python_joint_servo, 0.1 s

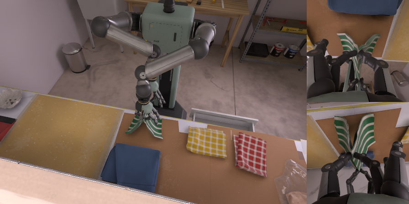R joints 116 12 -111 120 -70 -7 106, 486 -22 1057, 37 1 -93, 0 100 1, 1, tips 0 -24 144, 23 88 141, 0 -5 144, -23 77 146. L joints 110 -2 -116 69 -71 24 -109, 609 -23 1059, 6 0 -100, 0 -100 0, 0, tips 0 9 143, 23 -78 145, 0 -9 143, -23 -78 145. Torso joints 806. Base. Camera 1174 148 1979, -59 -13 -79, -21 98 1
right.servo_j([2.022, 0.214, -1.944, 2.096, -1.217, -0.124, 1.847])
right.gripper.move(0.001)
right.move_thumb(0.000, -0.024, 0.144)
right.move_index(0.023, 0.088, 0.141)
right.move_middle(0.000, -0.005, 0.144)
right.move_ring(-0.023, 0.077, 0.146)
left.servo_j([1.914, -0.033, -2.022, 1.199, -1.236, 0.422, -1.903])
left.gripper.move(0.000)
left.move_thumb(0.000, 0.009, 0.143)
left.move_index(0.023, -0.078, 0.145)
left.move_middle(0.000, -0.009, 0.143)
left.move_ring(-0.023, -0.078, 0.145)
torso.move(0.806)
base.move(0.000, 0.000, 0.000)

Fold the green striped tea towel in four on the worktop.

right.servo_j([2.092, 0.222, -1.913, 2.101, -1.231, -0.039, 1.852])
right.gripper.move(0.000)
right.move_thumb(0.000, -0.014, 0.141)
right.move_middle(0.000, -0.016, 0.137)
left.servo_j([1.987, -0.041, -2.045, 1.208, -1.234, 0.498, -1.896])
left.move_thumb(0.000, -0.010, 0.132)
left.move_index(0.023, -0.079, 0.145)
left.move_middle(0.000, 0.017, 0.128)
left.move_ring(-0.023, -0.078, 0.144)
